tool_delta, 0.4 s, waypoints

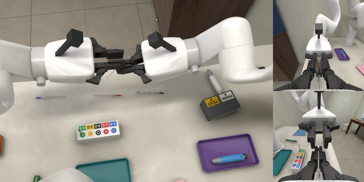R -24 577 333, -98 14 -15, -15 -3 99, 3. L -52 536 329, 98 12 15, 15 3 -99, 18. Camera 768, 0 91 42, 100 0 0

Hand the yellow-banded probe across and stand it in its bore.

R493492503502495498497 L503501484
